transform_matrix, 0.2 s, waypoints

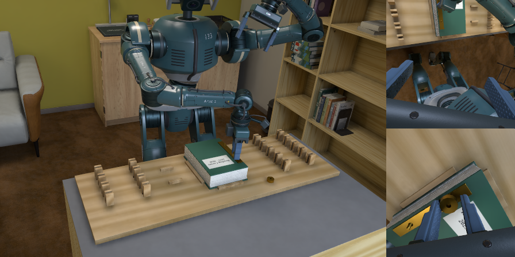R 486 55 921, 0 0 -100, 97 -25 0, 31. L 293 166 1268, 11 -41 -90, -21 -90 38, 110. Base. Camera 1456 -485 1609, -82 31 -48, 32 94 6
right matrix: 0.254 0.967 0.003 0.486 0.967 -0.254 -0.001 0.055 -0.001 0.003 -1.000 0.921; gripper: 0.031
left matrix: 0.971 -0.213 0.109 0.293 -0.151 -0.898 -0.413 0.166 0.186 0.384 -0.904 1.268; gripper: 0.110
base: 0.000 0.000 0.000

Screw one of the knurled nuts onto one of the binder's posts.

right matrix: -0.594 0.804 0.001 0.486 0.804 0.594 0.002 0.055 0.001 0.002 -1.000 0.921
left matrix: 0.971 -0.214 0.109 0.293 -0.152 -0.898 -0.413 0.165 0.186 0.384 -0.904 1.268
base: -0.001 -0.001 0.000
